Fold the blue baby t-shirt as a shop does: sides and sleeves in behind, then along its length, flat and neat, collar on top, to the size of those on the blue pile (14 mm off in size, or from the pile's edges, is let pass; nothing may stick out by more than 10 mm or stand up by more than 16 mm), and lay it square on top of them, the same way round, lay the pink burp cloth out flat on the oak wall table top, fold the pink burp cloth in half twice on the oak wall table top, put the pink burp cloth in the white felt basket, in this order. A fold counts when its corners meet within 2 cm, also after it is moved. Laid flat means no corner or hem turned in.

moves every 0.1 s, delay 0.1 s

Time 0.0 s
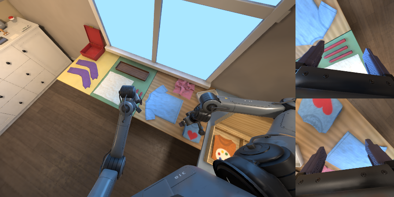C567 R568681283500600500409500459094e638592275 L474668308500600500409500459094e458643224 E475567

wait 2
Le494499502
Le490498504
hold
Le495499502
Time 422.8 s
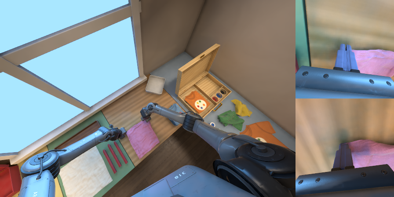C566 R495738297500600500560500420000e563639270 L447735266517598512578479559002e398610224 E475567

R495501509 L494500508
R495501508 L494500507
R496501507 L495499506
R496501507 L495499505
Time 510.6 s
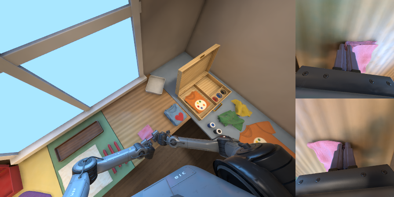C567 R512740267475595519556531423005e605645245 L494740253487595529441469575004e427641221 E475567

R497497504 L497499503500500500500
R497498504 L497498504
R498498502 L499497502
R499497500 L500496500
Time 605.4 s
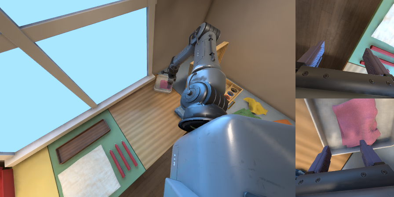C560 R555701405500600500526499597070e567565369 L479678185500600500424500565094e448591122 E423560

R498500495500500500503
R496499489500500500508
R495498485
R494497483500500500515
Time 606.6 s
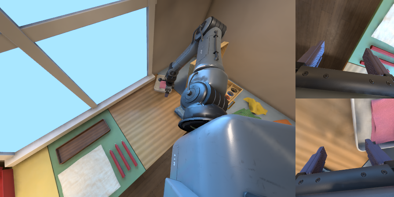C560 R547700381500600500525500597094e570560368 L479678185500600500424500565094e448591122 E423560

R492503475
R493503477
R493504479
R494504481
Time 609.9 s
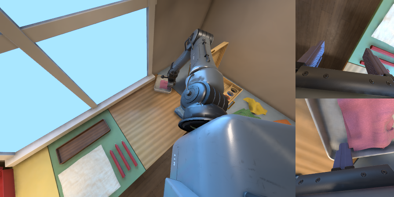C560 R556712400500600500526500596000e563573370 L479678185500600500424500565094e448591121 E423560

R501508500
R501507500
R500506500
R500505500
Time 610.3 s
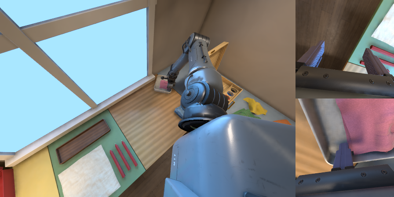C560 R556715400500600500526500597000e562575370 L479678185500600500424500565094e448591121 E423560

R500504501
hold
hold
hold
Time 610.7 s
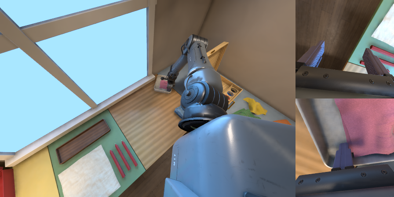C560 R556717400500600500526500596000e561577370 L479678185500600500424500565094e448591121 E423560

hold
R500501500
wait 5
R500501500
hold
hold
hold
hold
R500501501
R501501501
R501501502
R502501503
R502501503
R502501502
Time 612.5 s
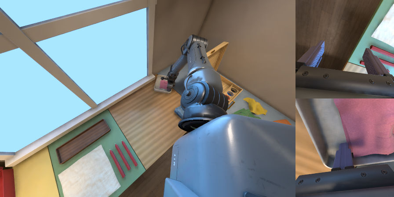C560 R556717401500600500526500596000e561577370 L479678185500600500424500565094e448591121 E423560

R503501503
R503500503
R503501503
R502501502
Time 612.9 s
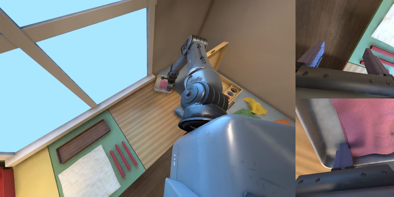C560 R557717402500600500526500597000e561578370 L479678185500600500424500565094e448591121 E423560

R502501502
hold
R501501502
R501500501
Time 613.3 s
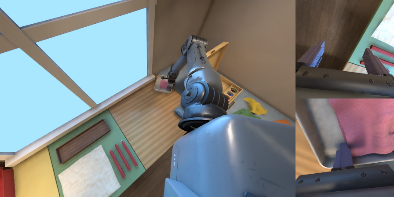C560 R557717402500600500526500597000e561578370 L479678185500600500424500565094e448591121 E423560

hold
hold
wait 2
R500499500
R500498500
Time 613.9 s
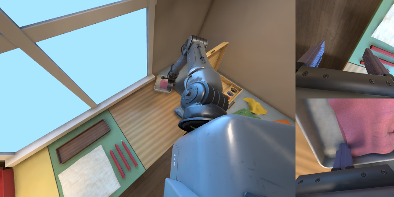C560 R557717402500600500526500596000e561578370 L479678185500600500424500565094e448591121 E423560

R500497500
R499496499
R499495497
R499494496
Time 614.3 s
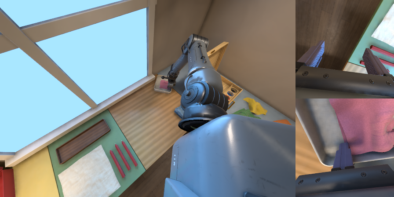C560 R557716402500600500526500596000e562577370 L479678185500600500424500565094e448591121 E423560

R498492497
R498489499
R498488500
R498487501
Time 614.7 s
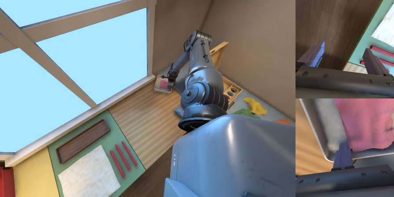C560 R556711401500600500526500596000e564571370 L479678185500600500424500565094e448591121 E423560

R498487501500500500524
R498488502
R498490502500500500540
R499491503500500500540
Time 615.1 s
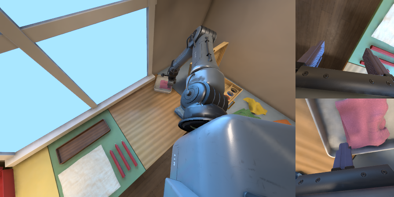C560 R555705402500600501526499596003e566567369 L479678185500600500424500565094e448591121 E423560

R500492503499500500540
R499493503499500500540
R499494504500500500538
R499496503
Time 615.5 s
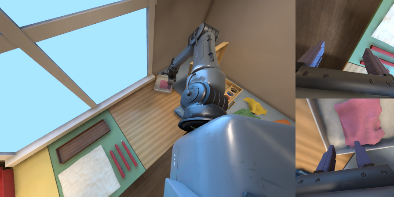C560 R555703403500600500526500597053e567566369 L479678185500600500424500565094e448591121 E423560

R500497502
hold
R500500501
hold
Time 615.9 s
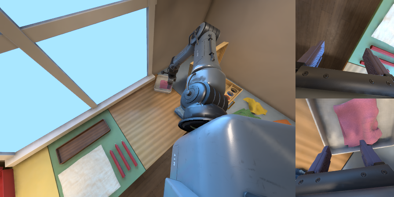C560 R555701404500600500526500596070e567565369 L479678185500600500424500565094e448591121 E423560

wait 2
R500500499500500500491
R500500499500500500477
R501501499
R501502499500500500465
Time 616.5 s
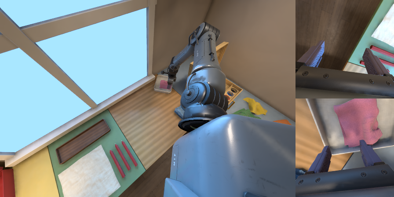C560 R555702404500600500526500597057e567565369 L479678185500600500424500565094e448591121 E423560

R501504498
R501505498500500500474
R501507498
R501507498500500500484
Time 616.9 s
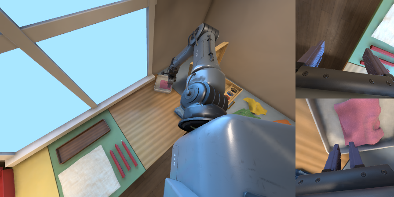C560 R555703403500600500526500597010e566566369 L479678185500600500424500565094e448591121 E423560

R501508498
R502510499
R502513498
R501515498
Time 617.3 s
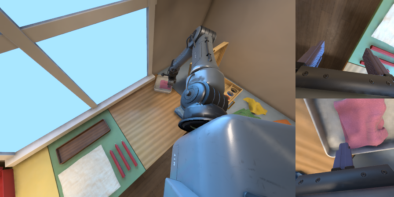C560 R556708402500600500526500597000e565570370 L479678185500600500424500565094e448591121 E423560

R500514499
R500512499
R501511500
R501509500
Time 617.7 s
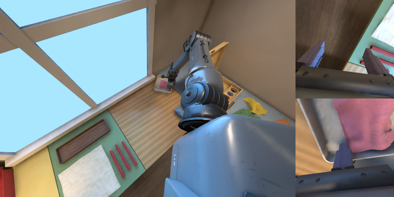C560 R556713402500600500526500596000e563574370 L479678185500600500424500565094e448591121 E423560

R500507500
R500505500
R500503500
hold
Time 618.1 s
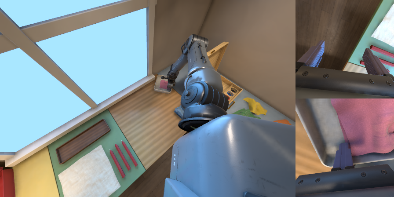C560 R556717402500600500526500597000e561577370 L479678185500600500424500565094e448591121 E423560

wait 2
R499501500
hold
R500501500
hold
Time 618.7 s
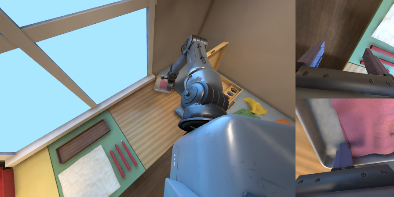C560 R556717402500600500526500597000e561578370 L479678185500600500424500565094e448591121 E423560

R500501500
R500501500
R500502500
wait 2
R500501500
R501501500
R501501501
R501501502
R502501502
R502501503
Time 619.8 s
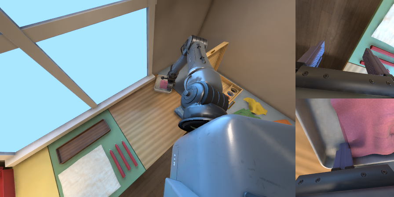C560 R556717402500600500526500597000e561578370 L479678185500600500424500565094e448591121 E423560

R503500503
R503500503
R503501503
hold
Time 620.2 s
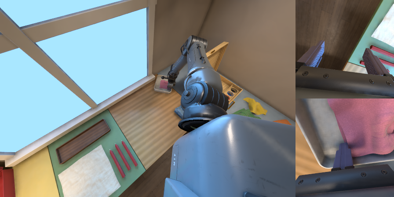C560 R557717403500600500526500597000e561578370 L479678185500600500424500565094e448591121 E423560

R502501502
R502501503
R502501503
R502501502
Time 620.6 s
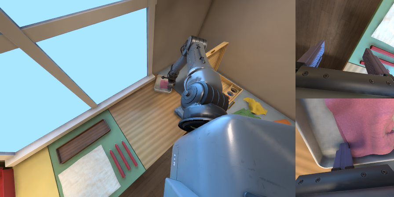C560 R558717404500600500526500597000e561578370 L479678185500600500424500565094e448591121 E423560

hold
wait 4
R501500500
R500499500
R500498499
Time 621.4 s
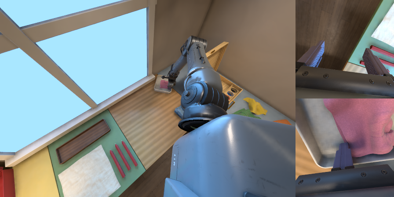C560 R558717404500600500526500597000e561578370 L479678185500600500424500565094e448591121 E423560

R499496498
R498495497
R498493497
R498492496
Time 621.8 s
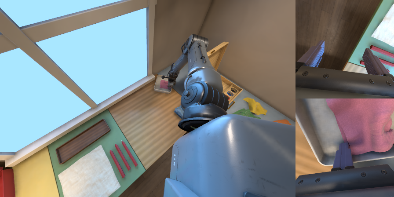C560 R557715403500600500526500597000e562577370 L479678185500600500424500565094e448591121 E423560

R498489498
R498487499
R497487500
R497487500500500500524
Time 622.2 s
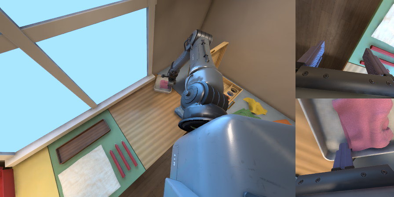C560 R557710402500600500526500597000e564572370 L479678185500600500424500565094e448591121 E423560

R498488500
R498490502500500500540
R498491502500500500540
R499492502500500500540
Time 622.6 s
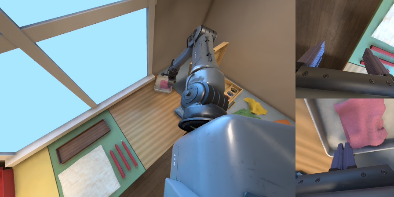C560 R555705403500600500526500597012e565568369 L479678185500600500424500565094e448591121 E423560

R499494502500500500540
R499495503500500500537
R499495502
R499496502
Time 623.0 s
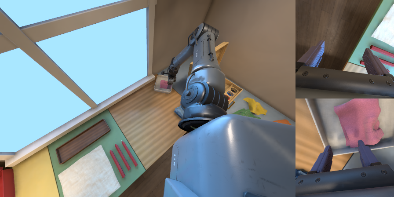C560 R555702404500600500526500597069e566565369 L479678185500600500424500565094e448591121 E423560

hold
hold
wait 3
R498500494500500500503
R496499488500500500508
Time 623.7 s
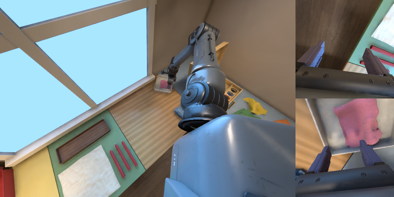C560 R555702404500600500526500597070e567564369 L479678185500600500424500565094e448591121 E423560

R495498484
R494498481500500500515
R493499478
R492499475500499500507
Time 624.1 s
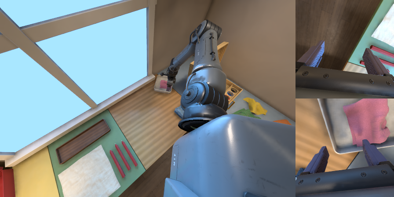C560 R553701397500600500526500597085e568562369 L479678185500600500424500565094e448591121 E423560

R491499473
R491500472
R491501471
R490501471
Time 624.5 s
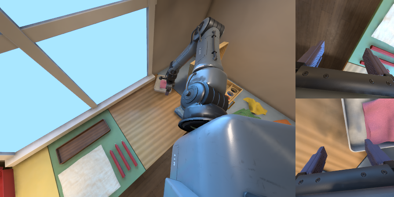C560 R549701386500600501525499597092e569560368 L479678185500600500424500565094e448591121 E423560

R490502471
R491503472
R492504473e502504500
R492504475
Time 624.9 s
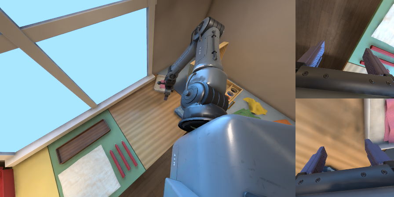C560 R545702373500600501525499597092e568560368 L479678185500600500424500565094e448591121 E423560

R493504477
R494504479
R495504482
R496504486
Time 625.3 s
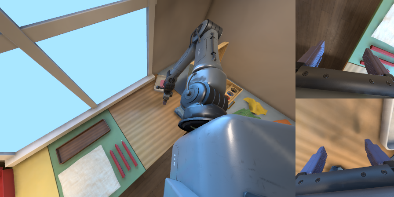C560 R541703363500600501525499597092e568563369 L479678185500600500424500565094e448591122 E423560

R498502493
hold
hold
hold
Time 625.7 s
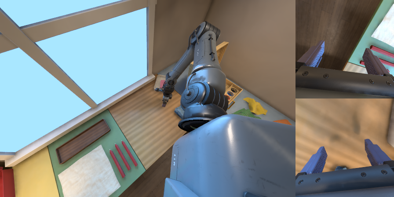C560 R540704359500600500525500597092e567564369 L479678185500600500424500565094e448591122 E423560

R502501501500496499500
R504502503501492498500
R505502504502491498500
R505502504502490498500
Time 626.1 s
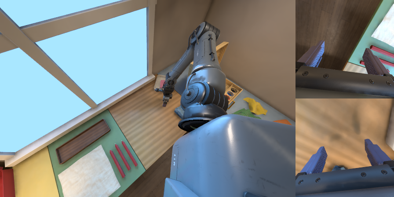C560 R541705359502600501519499598092e567564369 L479678185500600500424500565094e448591121 E423560

R506503504502489498500
R506503505502488497500
R507503505502488497500
R507503506503487497500
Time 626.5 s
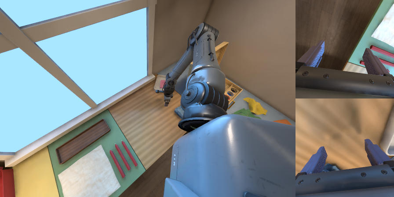C560 R544706361505600505503495600092e566565369 L479678185500600500424500565094e448591121 E423560

R508503506503486497500
R507503506503486497500
R508504506503486496500
R508504506503486496500
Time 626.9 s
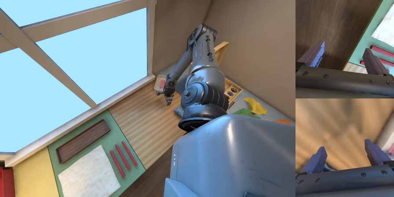C560 R547707364508599510482491598092e565567369 L479678185500600500424500565094e448591121 E423560

R507503506502486497500
R508503506502485497500
R508503507503485496500
R508503507503486496500
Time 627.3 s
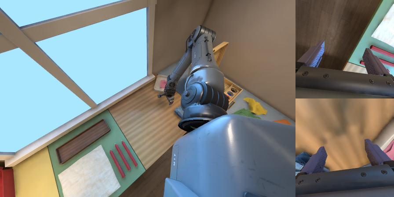C560 R551709367511598517457489590092e565568370 L479678185500600500424500565094e448591122 E423560

R507503506503486497500
R507504506503486497500
R507504506503486497500
R506503505502487497500
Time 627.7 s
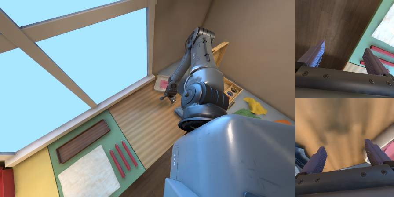C560 R554710370511597523440488579092e564569370 L479678185500600500424500565094e448591121 E423560

R506502505502488497500
R506502505502488497500
R506503505502489497500
R505503505502490498500
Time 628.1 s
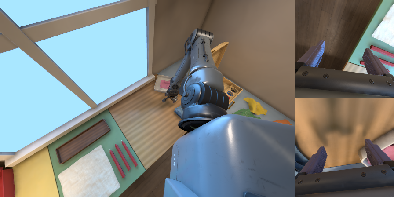C560 R557711372511595528425489565092e564571370 L479678185500600500424500565094e448591121 E423560

R505502504502490498500
R504501503502491498500
R502501502
hold
